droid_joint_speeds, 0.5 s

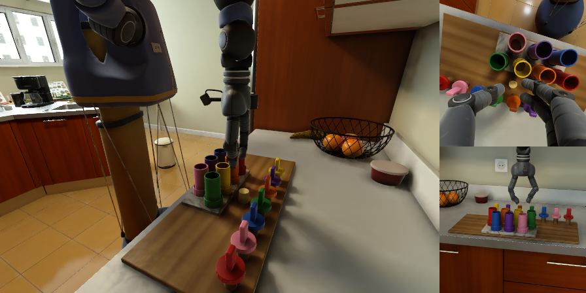R joints -32 117 9 115 -57 10 43, 579 -596 151, -1 -1 -100, 9 100 -1, 31, tips 0 -28 177, 15 26 178, -15 26 178. Torso joints 844. Base. Camera 617 -1074 365, -15 92 -37, 99 15 -2

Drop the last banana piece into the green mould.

[-0.38, 0.07, 0.12, -0.15, 0.22, -0.07, 0.00, 0.79, 0.000, 0.000, 0.000, 0.000, 0.000, 0.000, 0.000, 0.000, 0.000, 0.001, 0.000, 0.000, 0.000]
